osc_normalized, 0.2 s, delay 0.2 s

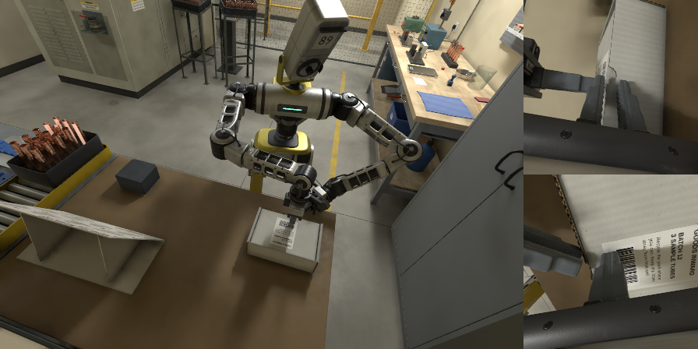R 476 28 914, 3 -1 -100, 98 -20 4, 0. L 434 47 898, 61 -78 -12, -8 10 -99, 16. Base. Camera 990 -101 1630, -71 1 -70, -6 100 7

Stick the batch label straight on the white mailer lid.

[-0.049, -0.221, 0.223, 0.000, 0.000, 0.000, 1.00, -0.079, 0.018, 0.194, 0.000, 0.000, 0.000, 0.70, 0.000, 0.000, 0.000]
